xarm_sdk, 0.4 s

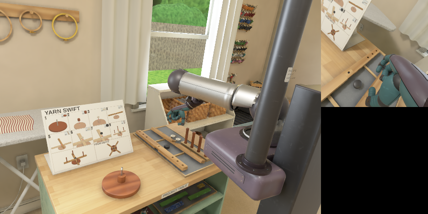R 627 14 936, -15 21 -97, 84 55 -1, 25, tips 16 19 107, 17 74 107, 6 43 75, -10 40 66, -22 39 60. Camera -418 611 1479, 85 -40 -35, -40 -91 9
arm.set_servo_cartesian([627.2, 14.4, 936.5, -179.6, -15.0, 123.0])
arm.set_gripper_position(217)
arm.move_thumb(16.0, 19.3, 106.6)
arm.move_index(16.6, 74.3, 107.2)
arm.move_middle(6.2, 43.4, 74.6)
arm.move_ring(-9.7, 40.2, 66.4)
arm.move_little(-21.6, 38.9, 60.0)

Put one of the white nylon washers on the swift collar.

arm.set_servo_cartesian([680.1, -71.0, 902.0, -180.0, -15.6, 133.2])
arm.set_gripper_position(220)
arm.move_thumb(16.0, 19.9, 106.3)
arm.move_index(16.4, 74.3, 107.3)
arm.move_middle(6.2, 43.4, 74.1)
arm.move_ring(-10.2, 40.2, 66.1)
arm.move_little(-21.4, 38.9, 60.1)
